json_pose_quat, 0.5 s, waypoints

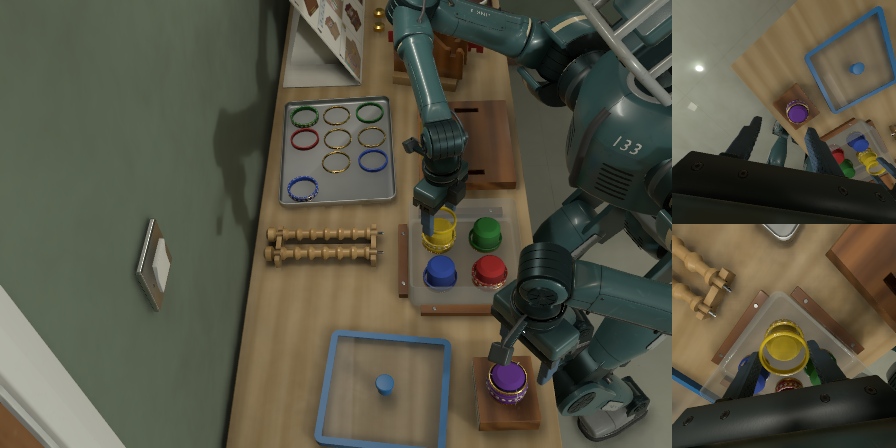R 380 -91 80, 1 0 -100, -88 -47 -1, 64. L 450 309 247, -1 0 -100, 25 -97 0, 60. Base. Camera 816 716 1209, -17 -60 -78, -92 37 -8
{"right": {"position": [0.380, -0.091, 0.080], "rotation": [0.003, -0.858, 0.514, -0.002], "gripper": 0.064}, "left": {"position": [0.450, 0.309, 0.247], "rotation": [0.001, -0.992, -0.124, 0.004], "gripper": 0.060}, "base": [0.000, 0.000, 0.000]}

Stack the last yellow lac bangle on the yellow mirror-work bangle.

{"right": {"position": [0.380, -0.092, 0.060], "rotation": [0.006, -0.858, 0.514, 0.007], "gripper": 0.059}, "left": {"rotation": [-0.001, -0.993, -0.119, 0.005]}}
